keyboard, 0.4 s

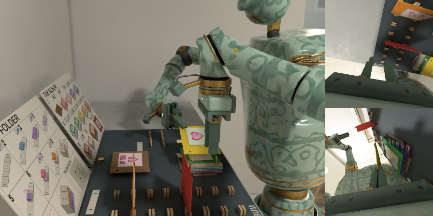R 76 375 1105, 50 23 -84, -2 97 26, 1. L 108 267 662, 0 100 0, -7 0 100, 30. Base. Camera 1266, 0 26 96, 100 0 0

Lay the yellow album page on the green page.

R> d3 f5 s14 x1
